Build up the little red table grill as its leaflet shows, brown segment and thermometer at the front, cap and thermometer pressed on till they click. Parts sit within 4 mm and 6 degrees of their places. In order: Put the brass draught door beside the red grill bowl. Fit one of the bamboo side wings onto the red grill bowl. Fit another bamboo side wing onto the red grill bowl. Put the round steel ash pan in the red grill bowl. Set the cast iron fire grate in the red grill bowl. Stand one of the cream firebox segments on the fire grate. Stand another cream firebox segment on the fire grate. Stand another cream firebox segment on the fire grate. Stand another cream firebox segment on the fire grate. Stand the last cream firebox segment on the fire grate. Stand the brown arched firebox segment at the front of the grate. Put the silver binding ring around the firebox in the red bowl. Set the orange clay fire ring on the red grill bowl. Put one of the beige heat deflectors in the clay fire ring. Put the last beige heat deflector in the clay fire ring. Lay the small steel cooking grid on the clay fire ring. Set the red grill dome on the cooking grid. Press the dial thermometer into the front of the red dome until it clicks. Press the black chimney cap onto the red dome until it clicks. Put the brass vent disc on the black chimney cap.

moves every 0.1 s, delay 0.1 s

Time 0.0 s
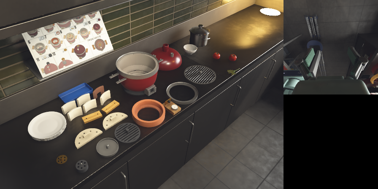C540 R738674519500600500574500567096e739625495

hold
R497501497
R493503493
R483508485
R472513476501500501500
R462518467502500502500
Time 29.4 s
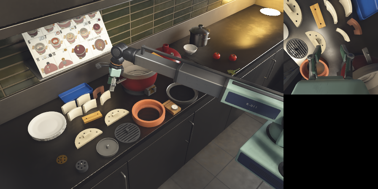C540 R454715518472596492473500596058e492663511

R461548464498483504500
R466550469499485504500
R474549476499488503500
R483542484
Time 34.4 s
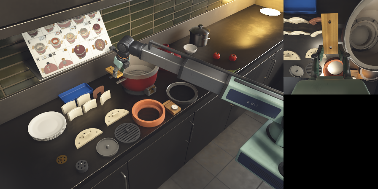C540 R466704536476594524572500570043e502654511

R501519501
R500514500
hold
hold
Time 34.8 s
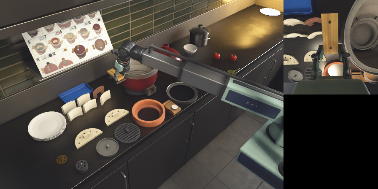C540 R467710537476594525574500567043e502659511

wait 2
R501501500
R501502500
R501503500
R500505500
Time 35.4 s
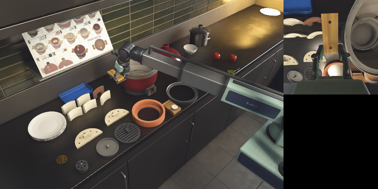C540 R467711537476594525574500567043e502660511

R500506500
R500506499
R500506499
R500506500
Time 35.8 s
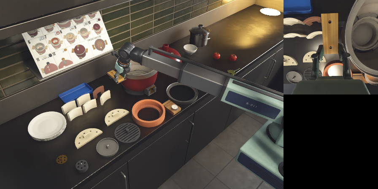C540 R467713537476594525574500567043e503662511

R500507500
R500507500
R500507500
R500506500
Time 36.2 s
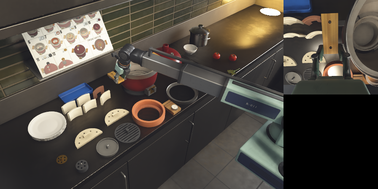C540 R467715537476594525574500567043e503664511

R500506500
R500507500500500499500
R500508500
R500501500500500500500
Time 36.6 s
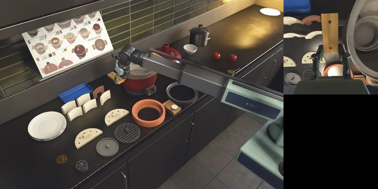C540 R467716537476594526574500567043e502665511

hold
hold
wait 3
R500501500499500499510
R500501500499500499508
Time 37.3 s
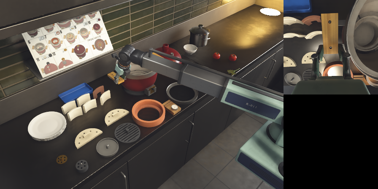C540 R467716537476594526574500567043e503664511

hold
R500500500
R500497500
R500490500
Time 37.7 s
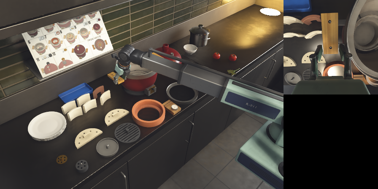C540 R467716537477594525574500567051e502664511

R500482500
R500474500
R499472495
R498478485499500498500
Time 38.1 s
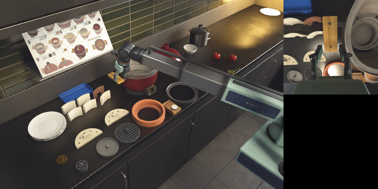C540 R467710537477594525574500567051e502660511

R496488470497500497500
R495501454496500496500
R493511441495500495500
R493517434494500495500
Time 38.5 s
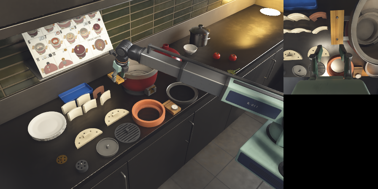C540 R466706527480595522574500567051e500655506

R492520431494500495485
R491522431494500495500
R491522431495500495500
R491523430495500495500
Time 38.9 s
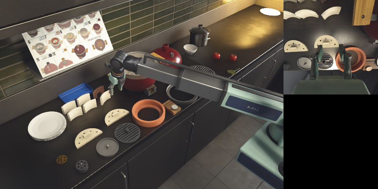C540 R463713505485598516574500567041e496659490

R492523430495500495500
R492524430494500495500
R492525431494500496500
R492525432494500496500
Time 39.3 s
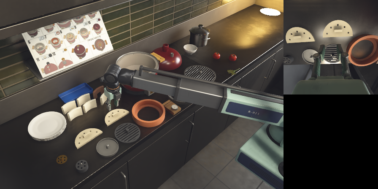C540 R461721482491599511574499567036e491665472

R492526432494500495500
R492527432494500495500
R492527433494500495500
R493528438495500495500
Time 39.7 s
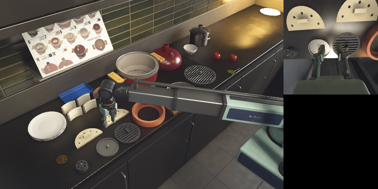C540 R458729460496600505574500567036e486672456

R494528447495500496500
R495527462496500497500
R497522478
R499516490
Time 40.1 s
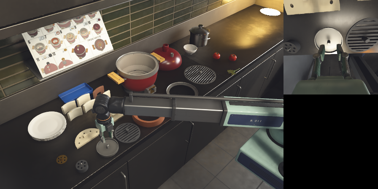C540 R456739443500600500574500567036e481682442

R500509496
R500504499
hold
R500501500
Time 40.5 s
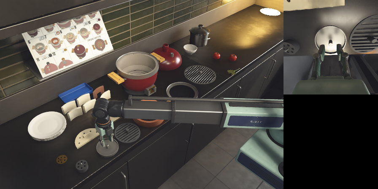C540 R456741442501600500574500567036e481684441

hold
hold
R500504500
R500508500
R500515500
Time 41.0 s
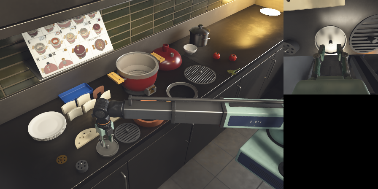C540 R456742442501600499574500567036e481684441

R500520500
R500521500
R500517500
R500510500
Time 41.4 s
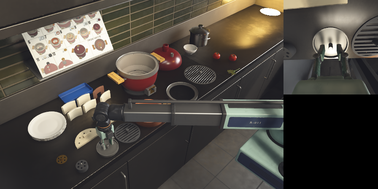C540 R456748442501600499574500567036e481689441

hold
hold
R500501500500500500464
hold
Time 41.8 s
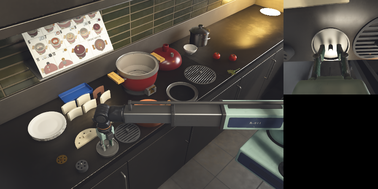C540 R456750442501600499574500567036e481691441

hold
hold
hold
hold
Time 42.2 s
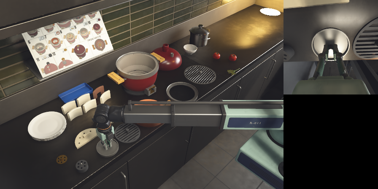C540 R456750442501600499574500567013e481691441

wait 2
R500493500
R500485501
R502472508
R505462518
R509457533
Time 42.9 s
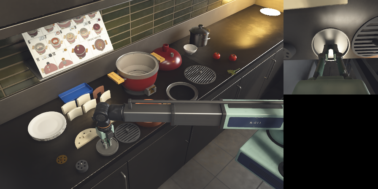C540 R456746443501600500574500567013e481688441

R513457545
R515460553
R517463558
R517465560
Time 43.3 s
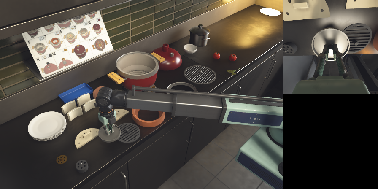C540 R460733455500600499574500567013e484676453

R518466562
R518466562
R518467562
R518468562
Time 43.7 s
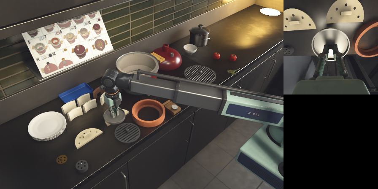C540 R465721475500600499574500567013e489666470

R518468563
R518469563
R518470564
R518472564
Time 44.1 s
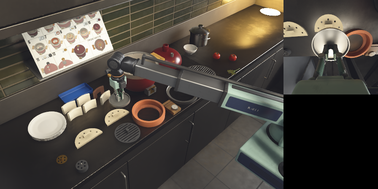C540 R471711495501600499574500567013e494657488

R518474565
R519475565
R519477566
R519481567
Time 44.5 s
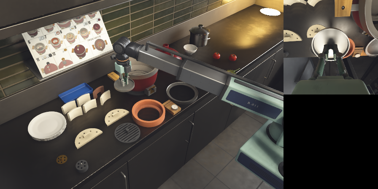C540 R476702516501600499574500567013e498649506

R520484567
R520490568
R520496568
R519506568
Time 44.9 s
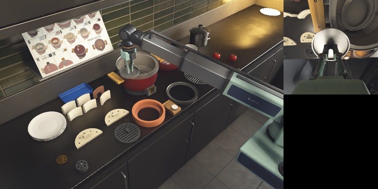C540 R483697538501600499574500567013e503645526

R518516566
R517529560
R515541553
R513552543
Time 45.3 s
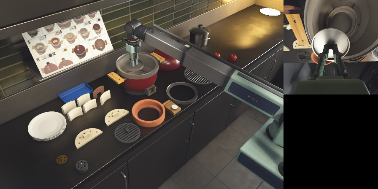C540 R489703562501600499574500567013e509651549

R510559534
R507562524
R504560515
R503550508
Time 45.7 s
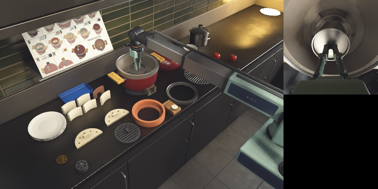C540 R492719572501600499574500567013e511664557

R502538503
R501524500
R500514500
R500506500
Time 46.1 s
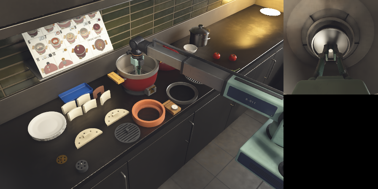C540 R492734574501600499574500567013e511678558

R500502500
hold
hold
hold
R500500499
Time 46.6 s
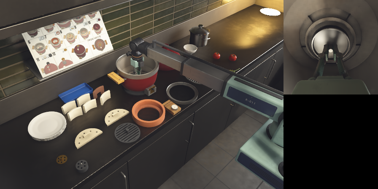C540 R492735574501600499574500567013e511679558

R500502499
R500504499
R501505499
R501506500
R500506500
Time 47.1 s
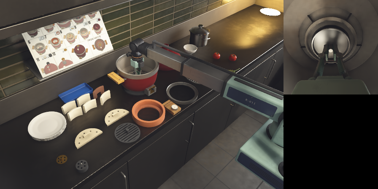C540 R492737574501600499574500567013e511680558

R500506500
R500506500
R500506500
R500506500
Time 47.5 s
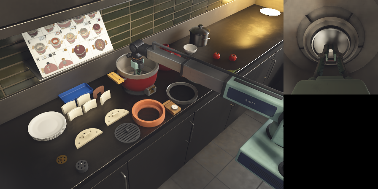C540 R492739574501600499574500567013e511682558

R500506500
R500506500
R500506500
R500506500
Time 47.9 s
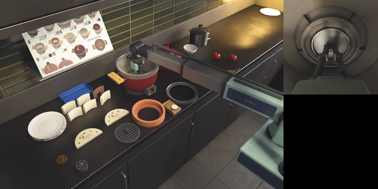C540 R492741574501600499574500567013e511684558

R500506500
R500507500
R500507500
R500506500
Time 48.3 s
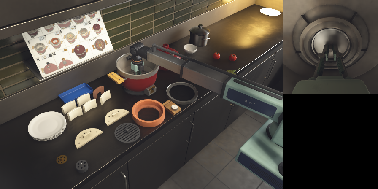C540 R492744574501600499574500567013e511686558

R500504500
R500499500
hold
hold
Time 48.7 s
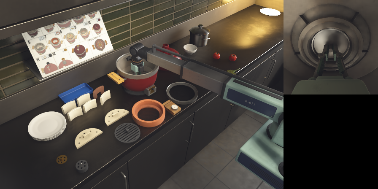C540 R492744574501600499574500567013e511686558

hold
hold
hold
R500500500500500500514
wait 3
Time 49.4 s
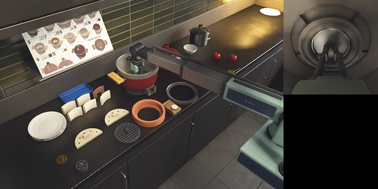C540 R492744574501600499574500567021e511686558

R500499500
R500494499
R500486499
R500472498
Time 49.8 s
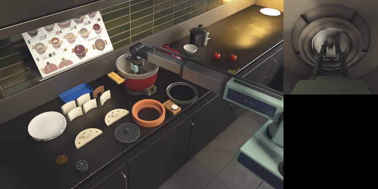C540 R492743574501600499574500567027e511686558

R500458497
R500445491
R499437483
R498435473
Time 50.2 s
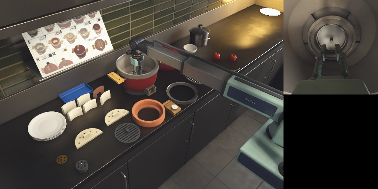C540 R492730572501600499574500567027e511676557

R496438464
R495444455
R494451447
R494462440
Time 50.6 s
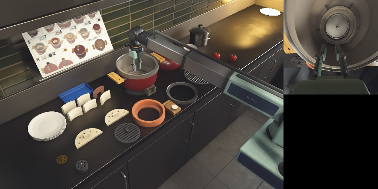C540 R491708558501600500574500567027e510654543

R493474434500500500511
R492487431
R491498429
R491508429
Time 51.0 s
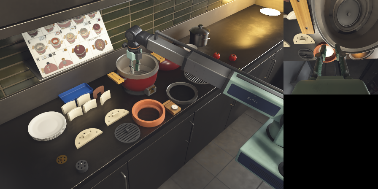C540 R489702539501600500574500567033e510649529

R491516429
R492522430
R492527432
R492530433
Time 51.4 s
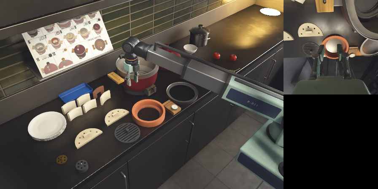C540 R486708514501600500574499567038e508654503

R492532434
R492533435
R492535435
R492536436
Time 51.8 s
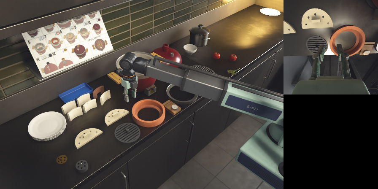C540 R484717495501600500574499567038e507661489

R492537437
R493539442
R494540449
R496537463
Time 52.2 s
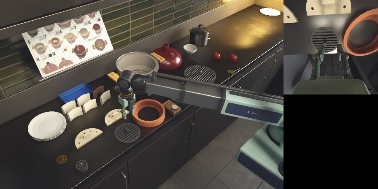C540 R481731473501600500574499567038e505675467

R497532477
R499522489
R500514496
R500506499500500501500
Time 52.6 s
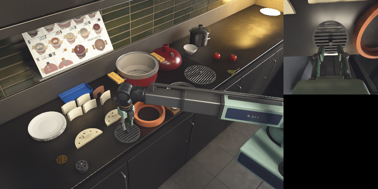C540 R480739467501600500574500567038e505681462

R500502500
hold
hold
R500504500
R500509500
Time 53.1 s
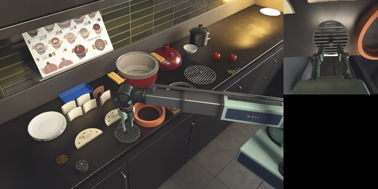C540 R480740467500600500574500567038e505683462

R500517501
R499522501
R500522501
R500518500
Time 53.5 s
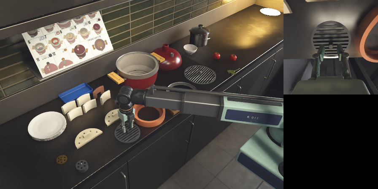C540 R480744467500600500574500567038e505686462

R500511500
hold
hold
hold
